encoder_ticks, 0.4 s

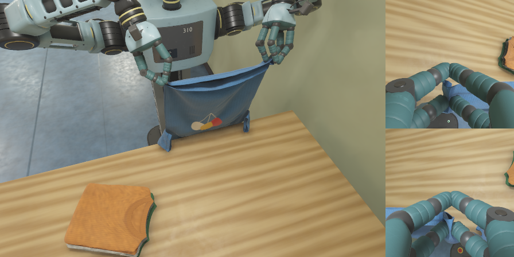R joints 137 56 -89 125 -74 80 -10, 406 -113 1205, 57 27 -78, 0 -95 -32, 0, tips 19 -3 131, 19 6 133, -19 7 132, -19 -7 132. L joints 137 73 -89 126 -72 84 -25, 410 204 1205, 57 -27 -78, 0 -95 32, 0, tips 19 4 131, 19 -5 133, -19 -8 129, -19 7 128. Torso joints 659. Base. Camera 839 -173 1567, -57 19 -80, 30 95 1
3605,2683,1035,3475,1205,2957,1939,0,19,-3,131,19,6,133,-19,7,132,-19,-7,132,3603,2873,1031,3481,1229,3007,1764,0,19,4,131,19,-5,133,-19,-8,129,-19,7,128,659,0,0,2048

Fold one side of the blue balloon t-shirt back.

3558,2632,992,3414,1146,2947,1895,0,19,24,112,19,-36,98,-19,-34,99,-19,35,99,3550,2817,996,3432,1158,2984,1734,0,19,-23,112,19,36,98,-19,24,105,-19,-24,106,659,0,0,2048
